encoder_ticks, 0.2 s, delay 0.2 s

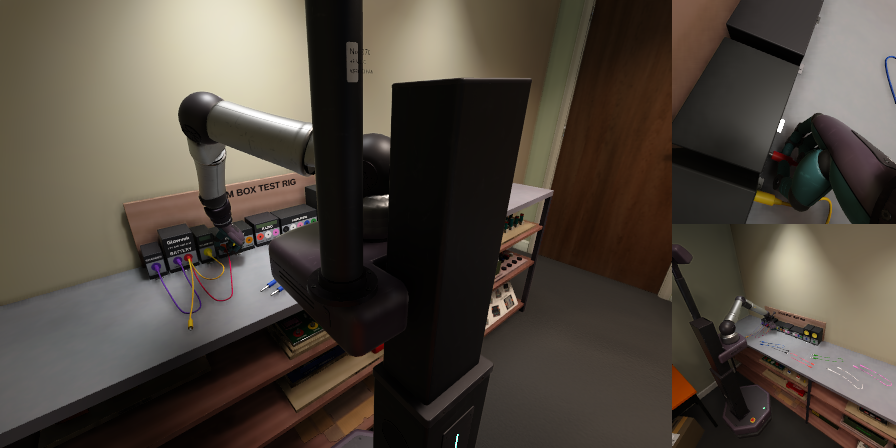R joints -33 76 -33 67 29 37 106, 679 129 31, 31 42 -85, -7 -88 -46, 0, tips 17 36 106, 19 56 108, 7 46 62, -11 44 56, -22 42 50. Torso joints 807. Base. Camera -328 346 515, 76 -52 -38, -58 -82 -3
1673,2915,1669,2809,2383,2465,3251,0,17,36,106,19,56,108,7,46,62,-11,44,56,-22,42,50,807,0,0,2048

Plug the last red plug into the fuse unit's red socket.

1687,2941,1652,2738,2381,2536,3299,0,21,61,89,25,32,89,7,46,61,-11,44,55,-22,42,50,807,0,0,2048
